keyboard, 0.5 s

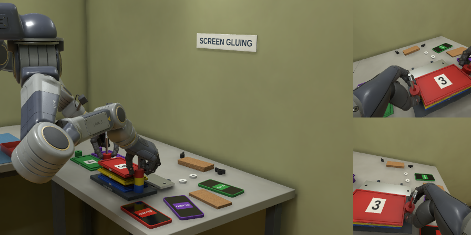R -102 417 1230, -16 91 37, 92 1 38, 31, tips 15 24 125, 24 69 125, 6 70 125, -10 41 61, -22 40 55. L -222 417 1389, 26 90 -36, -79 -1 -62, 32, tips 15 -23 125, 24 -69 126, 7 -70 125, -10 -41 63, -21 -39 57. Base. Camera 500, 0 20 98, 100 -2 0

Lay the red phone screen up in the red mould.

R> d4 r41 s5 k3 q2 l2 z44 thumb 0 -23 0 index 0 23 0 middle 0 23 0 ring 0 -1 4 little 1 -1 3 L> a2 r33 w32 i3 j2 z32 thumb 0 16 0 index 0 -17 0 middle 0 -15 0 little 0 0 1
